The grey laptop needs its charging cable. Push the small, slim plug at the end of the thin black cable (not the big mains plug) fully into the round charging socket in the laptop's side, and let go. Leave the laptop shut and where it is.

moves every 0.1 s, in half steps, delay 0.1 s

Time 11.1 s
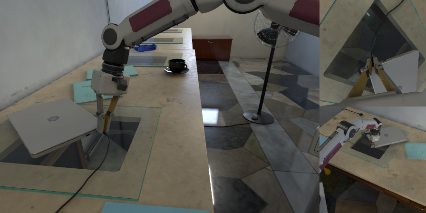C526 R454589394476596484431472434007

R493500507
R494500506
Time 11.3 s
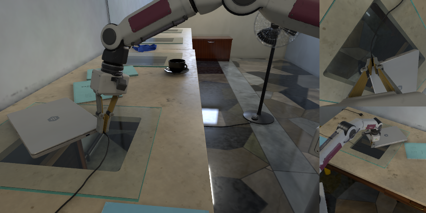C526 R454589394476596484431472434007

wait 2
R498500503
R501500498
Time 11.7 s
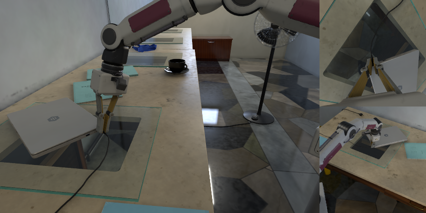C526 R454589394476596484431472433007

hold
hold
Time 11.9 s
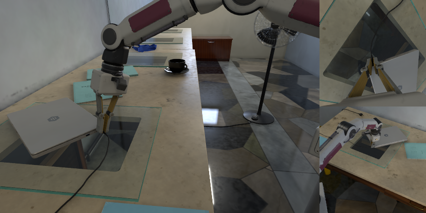C526 R454589394476596484431472434007

hold
hold
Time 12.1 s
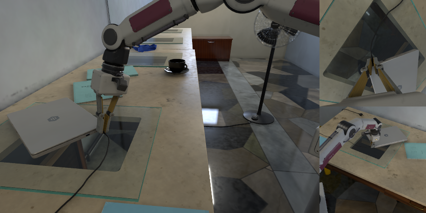C526 R454589394475596485431472434007

hold
R501500498500498500510
R501500498500498500509
hold
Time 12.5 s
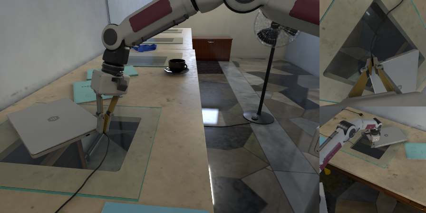C526 R454589394475596485431472433007

hold
hold
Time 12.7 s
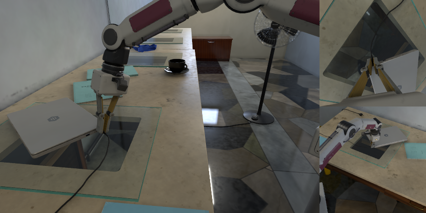C526 R454589394475596485431472433010

hold
R503490502
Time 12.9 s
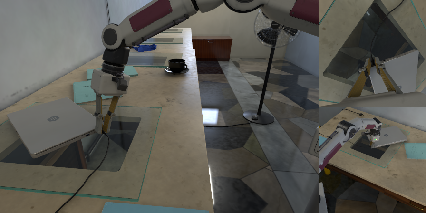C526 R454589394475596485431472433016

R507474504
R514450504500500500522
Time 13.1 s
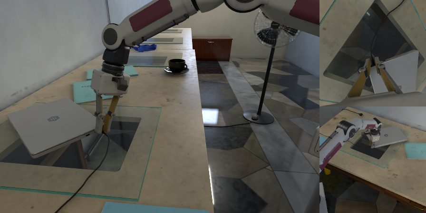C526 R454588394475596485431472433016

R523432500
R533418492501500503540
